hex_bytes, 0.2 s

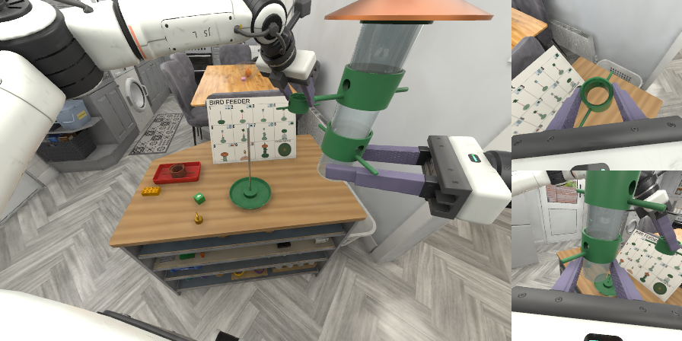R 145 190 236, -83 26 50, 51 0 86, 55. L 132 180 521, 46 70 55, 76 0 -65, 64. Head 16 42. Camera 1265, 0 67 74, 100 0 0

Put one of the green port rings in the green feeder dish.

800800800800800800A7B6AA6EC6657F080480295F800800
